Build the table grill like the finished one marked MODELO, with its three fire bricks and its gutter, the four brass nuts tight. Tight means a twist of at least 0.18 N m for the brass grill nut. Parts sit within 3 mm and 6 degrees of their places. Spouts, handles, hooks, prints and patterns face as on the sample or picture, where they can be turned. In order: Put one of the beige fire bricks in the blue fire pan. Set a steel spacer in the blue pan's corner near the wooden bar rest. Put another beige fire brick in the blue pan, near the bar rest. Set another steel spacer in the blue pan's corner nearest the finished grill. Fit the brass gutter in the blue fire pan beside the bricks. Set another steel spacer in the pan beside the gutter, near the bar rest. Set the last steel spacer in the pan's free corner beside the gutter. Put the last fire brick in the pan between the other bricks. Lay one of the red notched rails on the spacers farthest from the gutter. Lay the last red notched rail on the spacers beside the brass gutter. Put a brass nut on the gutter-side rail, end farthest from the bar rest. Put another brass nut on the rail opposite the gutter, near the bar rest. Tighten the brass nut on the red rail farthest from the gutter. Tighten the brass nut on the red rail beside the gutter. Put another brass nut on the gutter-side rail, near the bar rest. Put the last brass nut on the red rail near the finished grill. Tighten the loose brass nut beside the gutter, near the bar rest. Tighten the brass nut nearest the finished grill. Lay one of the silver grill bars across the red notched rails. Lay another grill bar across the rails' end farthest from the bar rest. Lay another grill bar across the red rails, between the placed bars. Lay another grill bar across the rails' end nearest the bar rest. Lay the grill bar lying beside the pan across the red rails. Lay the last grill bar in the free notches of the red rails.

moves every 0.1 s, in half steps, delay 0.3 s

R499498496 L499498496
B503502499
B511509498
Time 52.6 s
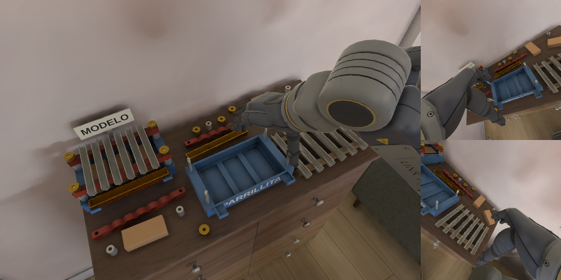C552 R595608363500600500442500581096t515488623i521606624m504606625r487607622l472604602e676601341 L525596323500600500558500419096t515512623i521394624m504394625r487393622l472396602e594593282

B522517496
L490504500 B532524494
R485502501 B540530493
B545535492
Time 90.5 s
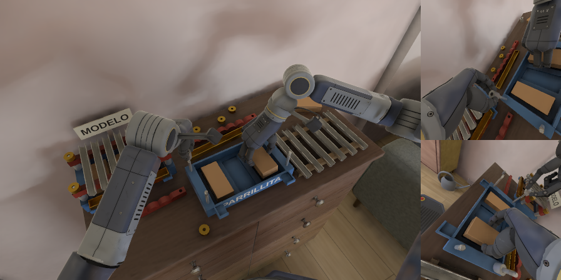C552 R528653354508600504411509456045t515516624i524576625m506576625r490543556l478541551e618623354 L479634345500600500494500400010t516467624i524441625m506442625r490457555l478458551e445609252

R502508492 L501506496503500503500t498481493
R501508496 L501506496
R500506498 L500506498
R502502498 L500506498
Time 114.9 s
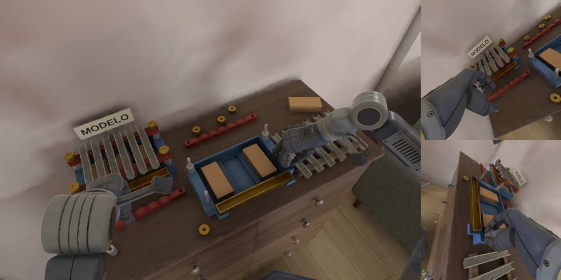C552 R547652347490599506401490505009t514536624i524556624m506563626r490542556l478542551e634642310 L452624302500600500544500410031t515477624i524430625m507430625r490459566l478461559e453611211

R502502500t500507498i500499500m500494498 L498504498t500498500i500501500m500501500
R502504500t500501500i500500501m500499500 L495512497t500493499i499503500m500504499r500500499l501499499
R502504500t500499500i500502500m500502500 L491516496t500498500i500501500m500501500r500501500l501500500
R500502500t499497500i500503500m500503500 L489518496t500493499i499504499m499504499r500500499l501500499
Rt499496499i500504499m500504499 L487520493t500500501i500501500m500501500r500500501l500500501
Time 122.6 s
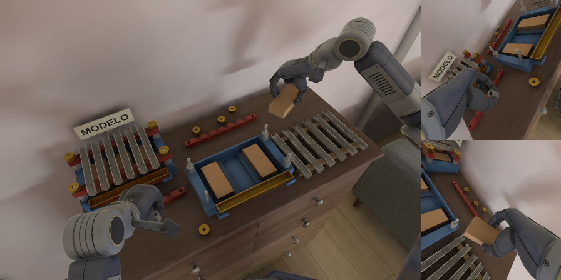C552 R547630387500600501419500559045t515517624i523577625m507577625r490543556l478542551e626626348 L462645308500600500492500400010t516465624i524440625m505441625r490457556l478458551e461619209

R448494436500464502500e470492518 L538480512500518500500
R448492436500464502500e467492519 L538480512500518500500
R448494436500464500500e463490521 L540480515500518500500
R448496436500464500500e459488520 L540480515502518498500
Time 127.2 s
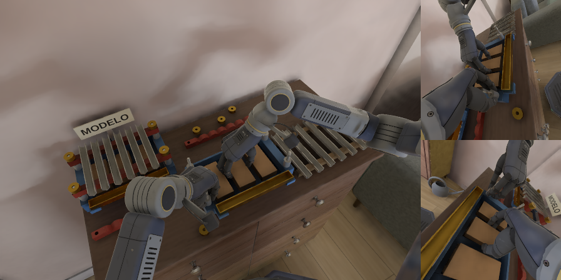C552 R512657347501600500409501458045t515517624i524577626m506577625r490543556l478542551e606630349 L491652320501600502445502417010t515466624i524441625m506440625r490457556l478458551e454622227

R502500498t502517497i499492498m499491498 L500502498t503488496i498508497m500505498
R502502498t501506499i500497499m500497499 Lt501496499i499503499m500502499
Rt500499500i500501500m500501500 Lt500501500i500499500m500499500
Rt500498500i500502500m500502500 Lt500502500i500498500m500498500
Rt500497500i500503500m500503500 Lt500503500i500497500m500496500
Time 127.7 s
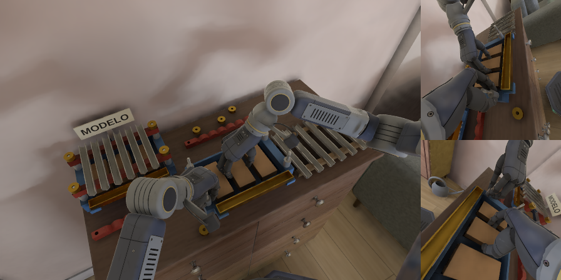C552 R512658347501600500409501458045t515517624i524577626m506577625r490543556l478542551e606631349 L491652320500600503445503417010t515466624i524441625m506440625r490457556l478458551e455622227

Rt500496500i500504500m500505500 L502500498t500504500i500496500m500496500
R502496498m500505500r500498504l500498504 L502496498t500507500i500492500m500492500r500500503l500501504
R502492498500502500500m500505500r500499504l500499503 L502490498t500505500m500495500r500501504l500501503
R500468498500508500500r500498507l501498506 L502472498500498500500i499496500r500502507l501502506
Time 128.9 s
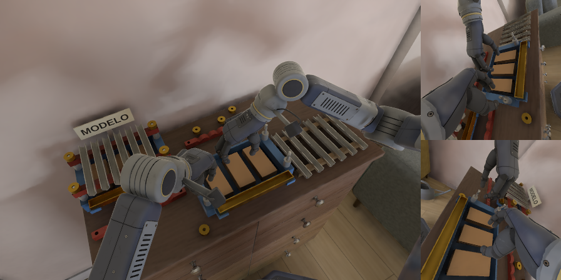C552 R513643348501600499402500478056t515511624i524582626m506582626r490541564l478540557e606627353 L490638324500600503456502410028t514475625i523431626m506431625r490459564l478460557e448615236

R516496557498536500500l500499501 L482500572502474500500r500501501
R517498555498534500500r500499500 L482500572502474500500
R516500557500534500500 L482500572500474500500e504480564
R514500556500536502500 L482500572500474500500e506478565
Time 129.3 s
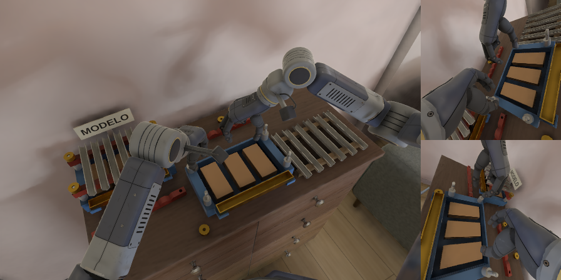C552 R516638360500600497400501506056t515511624i524582626m506582626r490541566l479540559e609625354 L486636340500600501475501403028t514475625i523431626m506431625r490459565l479461559e446611250

R514498556500536502500 L482502572500472502500e513484562
R516498557500536500500 L482508572500472502500e517486561
R516498557500536500500 L483514568502474500500e521488556
R515498554500536502500 L485530560502474500500
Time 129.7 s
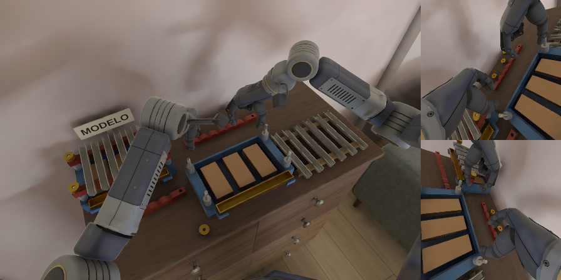C552 R520638375499600495407501536056t515511624i524582626m506582626r490540566l479539560e611626353 L481636359500600501498501400028t514475625i523431626m506431625r490460566l479461559e448608264

R515498554500536502500 L487544552502474500500
R515500554500536502500 L490560535500474500500
R514502556500536502500 L494570519500474500500
R515506554500536502500 L498570508500476500500
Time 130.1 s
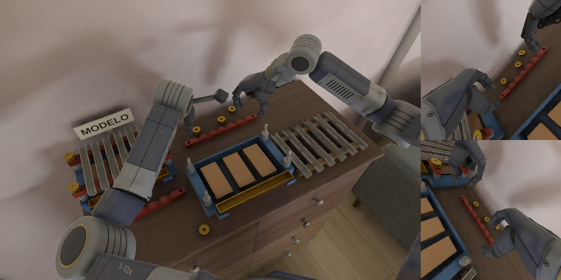C552 R523638388496600495421500561056t515511624i524582626m506582626r490540566l479539560e611625354 L478640374500600500518500402028t514475625i523431626m506431625r490460566l479461559e453606277

R514514550500534500500e494494507 L500560500502480500500e517520506
R509524533500530500500e496500501 L501546496502486500500
R505530515500522500500 L501532496500490500500
R503520505502512500500 L501516496
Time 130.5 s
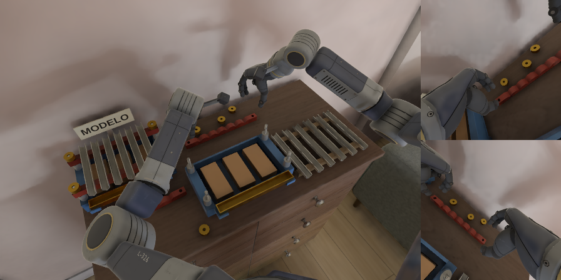C552 R526639401494600495441500580056t515511624i524582626m506582626r490540566l479539560e610624355 L476654380500600500537499407028t514475625i523431626m506431625r490460566l479461559e459611282

R502504500502504500500
hold
hold
hold
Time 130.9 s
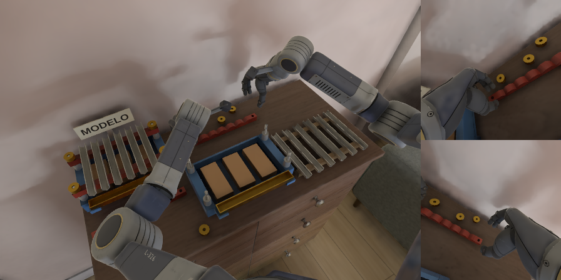C552 R528645406493600496455500589056t515511624i524582626m506582626r490540566l479539560e609625354 L476662380500600500545500411028t514475625i523431626m506431625r490460566l479461559e461613282

hold
R499498496
hold
L500498498
R500498498
hold
R500500498t500504500i500496500m500495500
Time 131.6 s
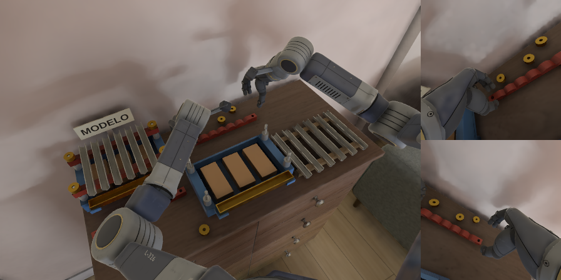C552 R528644406492600496455500589056t515511624i524582626m506582626r490540566l479539560e609625354 L476662380500600500544500410028t514475625i523431626m506431625r490460566l479461559e461613282

R500512498t500512500i500488500m500488500 L500502498
R500526498i500488500m500488500 L500504498
R501534496t500511500i500489500m500493500 L501506496
R501534496t500503500m500495500 L501508496
R500536498t500503500 L500508498
R500536498i500498499m500498499 L500508498
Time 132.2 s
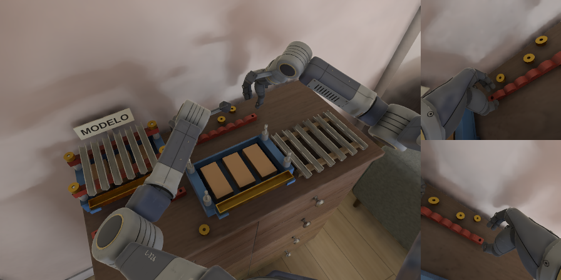C552 R528648406492600496455500589035t515521624i524571626m506571626r490540566l479539560e609627353 L476663380500600500544500410028t514475625i523431626m506431625r490460566l479461559e461613282

R501536496t500509498i499495499m500495498r500501498l500501499 L500508498
R500536498t500501500i500501500m500499500r500501500l501500500 L500508498
R500536498i500501500e504506493 L500506498
R500534498t500497501m500502501r500500501l500500501 L501504496
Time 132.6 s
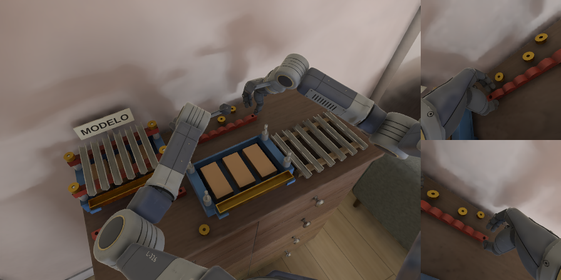C552 R527657406492600496455500589027t515525624i524567625m506568625r490540566l479539560e609630349 L476665380500600500544500410028t514475625i523431626m506431625r490460566l479461559e461614281

R500528498i500501500 L501504496
R501520496 L500504498
R501510496
hold
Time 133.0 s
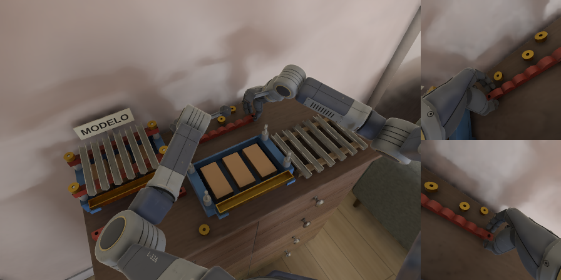C552 R527665406492600496455500589026t515526624i524567625m506567625r490541566l479539560e610632346 L476666380500600500544500410028t514475625i523431626m506431625r490460566l479461559e462615281

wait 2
R500500498t500506500i500496500m500495500 L500500498t501494500i500505500m500505500
R500502498
Rt500506500i500496500m500495500 Li500506500m500505500
Rt500505500i500496500m500495500 Lt500495500i500506500m500506500
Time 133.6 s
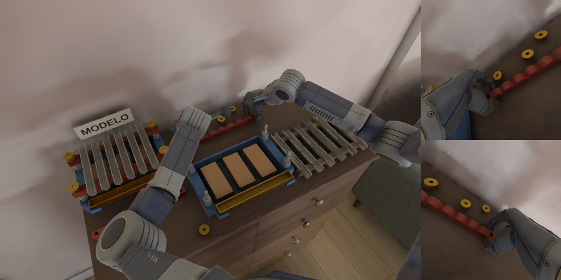C552 R527667406492600496455500589026t515526625i523567625m506567625r490541566l478539560e610633345 L476667380500600500545500410028t514475625i523431626m506431625r490460566l479461559e462615281

Rt500500499i500496500m500499500 Lt500496500i500506500m500505500
Ri500495500 L501500496t499500500i500502500m500506500
Rt500506498i500499499m500497498 Lt500493498i500503499m500502499
Rt501514497i499497499m500494498r500500498l501500498 L500500498t501486495i499505497m499504497r500500497l500500498
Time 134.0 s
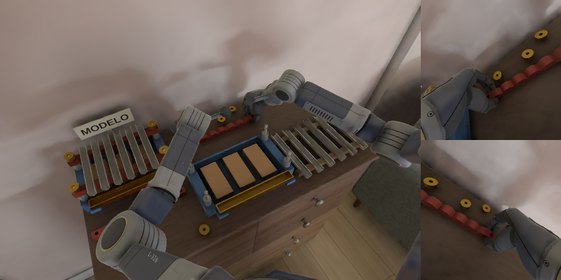C552 R527667406492600496455500589016t515532625i524563625m506563626r490541566l478539560e610634345 L476667380500600500544500410017t515469625i523437626m506437626r490460566l479461559e462615281

Rt502520494i499495497m499491496r500500497 Lt502480493i499508497m499506496
R501494496i499493498l501500497 L501494496r500500497l501500497
R502468490r500500497l501500497 L502466490i499509497m500509496r500500497
R504438480i499492498r500500497 L502438480t502484495i498510497l501499498
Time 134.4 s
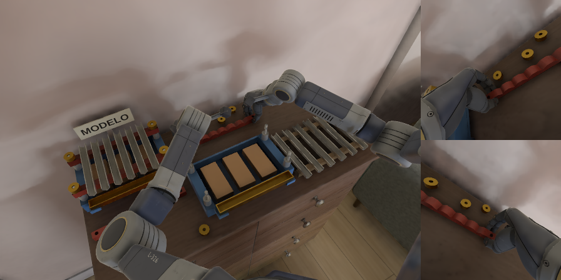C552 R527667406492600496455500589015t515531624i524561625m506562625r490541566l478539560e610634345 L476667380500600500544500410015t515469625i524439626m507439626r490460566l479461559e462616281

R507424460l500500498 L507426460r500500497l501500498e474482480
R510426443r500500497l500500498 L511428441r500500497l500500498e471486471
R512430433 L513432431e472490467
R511434431r500500497l500501498 L511434431i499509497m499508497r500499497l500500498e476490468
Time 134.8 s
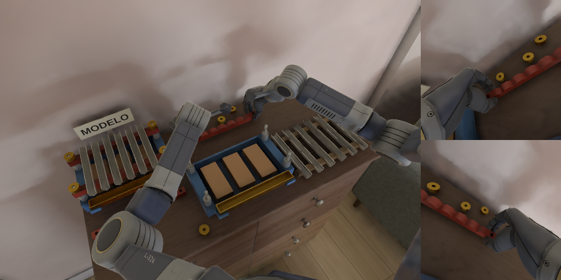C552 R528663405492600496455500589013t515534624i524562625m506562625r490541562l479539556e610633346 L476663379500600500544500410013t515467624i524439625m506439625r490460562l479460556e460614280

R510434433 L511436431e478488471
R512436433 L513436431l500499498e480488471
R513440429t501516495m500490496r499501498l500501498 L513440429e482488471
R513450431 L511450431r500499499e484492472
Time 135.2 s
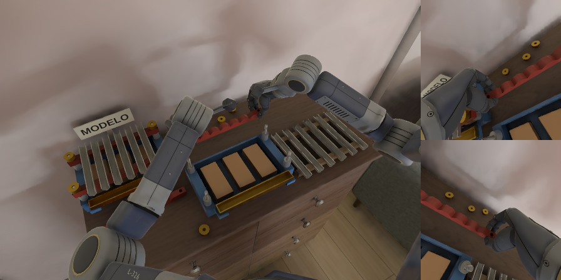C552 R530646391492600497455500589013t515534624i524562625m506562625r491540559l479540554e611633346 L479645365500600501545500410013t515467624i523439625m506439625r490460559l479460554e454612273

R509482451 L509484451e493502478
R504512472r500502499l500501499 L504514472r500499499l500499499
R502516490 L502516490
L500506498
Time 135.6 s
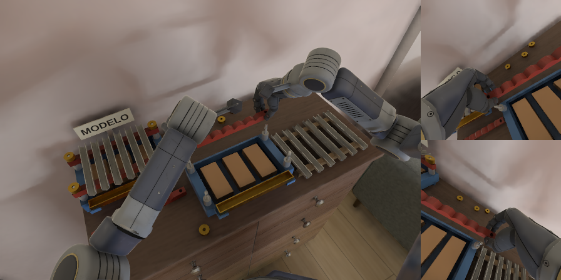C552 R532633376492600497455499589013t515533624i524562625m506562625r490541557l478541552e610631348 L481633350500600501544501410013t515467624i524439625m506439625r490459557l478459552e449610266

R502502498 Lr499498499
hold
hold
hold
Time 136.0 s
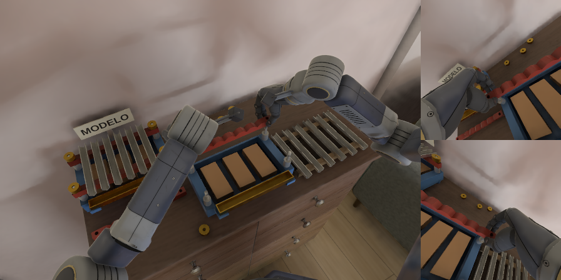C552 R533635372492600496455500589013t515533624i524562625m506561625r490543556l478542551e610633346 L481635347500600500544500410013t515467624i524439625m506439625r490458556l478458551e450612263

R500502498502500500500 L501502496502500500500
R500504498502500502500 L500506498503500503500
R500506498502500502500 L502506498
R502506498 L503504497
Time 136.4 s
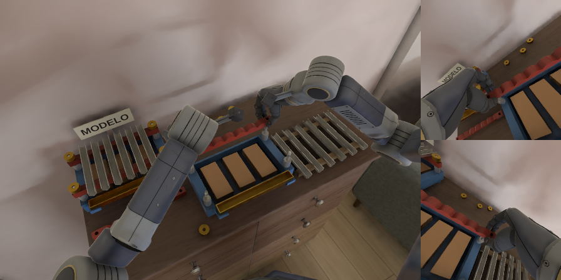C552 R533635372492600496455500589013t515533624i524562625m506561625r490543556l478542551e610633346 L481635347500600500544500410013t515467624i524439625m506439625r490457555l478458551e450612263

R502506498 L503506497
R500506498 L500506498
R500506498e506498501 L500504498
L500502498
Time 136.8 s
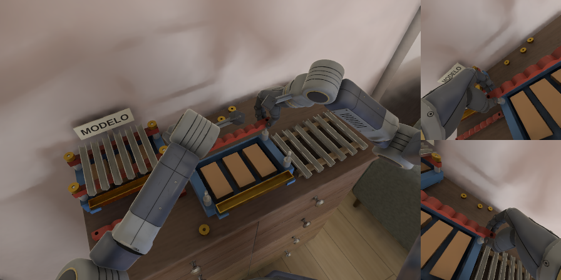C552 R533637372491600497455499589013t515533624i524562625m506561625r490543556l478542551e611634344 L481637347499600501544502410013t515467624i524439625m506439625r490457555l478458551e450613262

hold
hold
R500510498502500500500 L502512498502500500500
R500520498 L500524498
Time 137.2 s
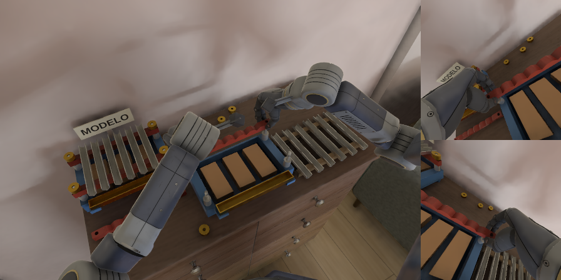C552 R533638372491600497455499589013t515533624i524562625m506561625r490543556l478542551e612634344 L481638347499600501544502410013t515467624i524439625m506439625r490457555l478458551e450614261

R501526496 L501526496
R500524498 L502524498
R502520498 L502520498
R502512498 L500512498
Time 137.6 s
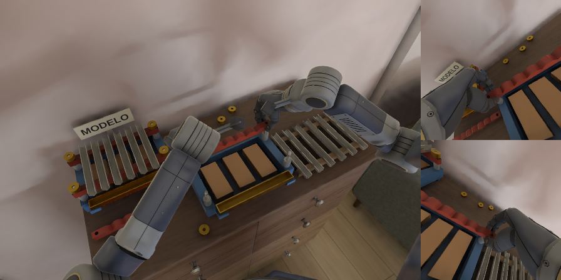C552 R533641372491600498455498589013t515533624i524561625m506561625r490543556l478542551e613636342 L481641347499600502544502410013t515467624i524439625m506439625r490457555l478458551e451615260

L500504498
hold
R500498498
hold
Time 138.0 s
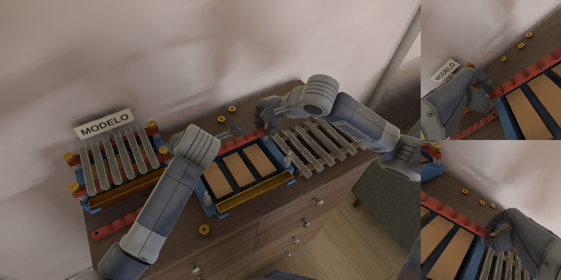C552 R533645372491600498455498589013t515533624i524561625m506561625r490543556l478542551e614638338 L481646347499600502544502410013t515467624i524439625m506439625r490457555l478458551e452618258

Rt502512496i499494498m500493497 Lt501487496i499507498m500506497
Rt501504499i500498499m500498499 L502500498t500496499i500502499m500502499
Rt500499500i500501500m500501500 L502502498t500501500i500499500m500499500
Rt500498500i500502500m500502500 Lt500502500i500498500m500498500
Rt500497500i500503500m500503500 Lt500503500i500497500m500497500
R500500498t500496500i500504500m500504500 Lt500504500i500496500m500496500
R502502498t500495500i500504500m500504500r500500503l500498504 L500498498t500505500i500494500m500495500r500502504l501502502
